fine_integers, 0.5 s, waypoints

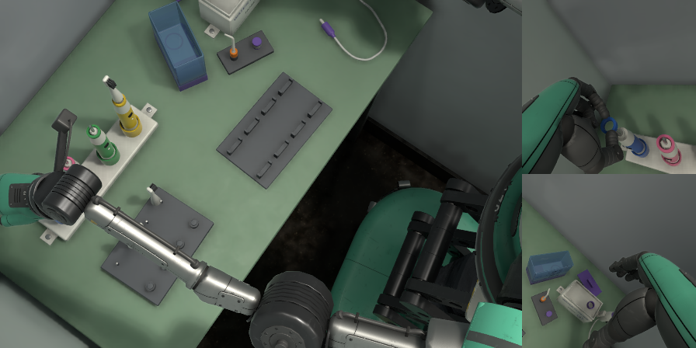R 575 -224 354, 0 0 -100, 100 0 0, 96, tips 15 -12 123, 21 106 124, 4 106 125, -13 107 122, -28 104 102. L 765 249 202, 9 -16 -98, -91 -42 -2, 9, tips 18 -29 107, 18 -62 108, 7 -44 68, -10 -41 61, -22 -40 55. Base. Camera 344 348 1309, 9 -24 -97, -91 -42 2
57470,-22389,35359,-22196,-22211,18,9600,1494,-1203,12307,2111,10564,12424,395,10632,12533,-1255,10668,12163,-2814,10436,10223,76504,24932,20226,25687,-16417,2535,878,1760,-2927,10656,1775,-6250,10788,670,-4358,6836,-1003,-4114,6082,-2159,-3961,5536,0,0,0

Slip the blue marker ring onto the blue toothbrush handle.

57462,-22344,35377,-22193,-22211,20,9600,1492,-1200,12307,2112,10562,12425,393,10631,12533,-1256,10666,12164,-2814,10435,10224,76550,25010,19764,25719,-16414,2594,668,1747,-3050,10606,1783,-5998,10681,667,-4358,6898,-1048,-4059,6114,-2122,-3941,5599,11,1,-2
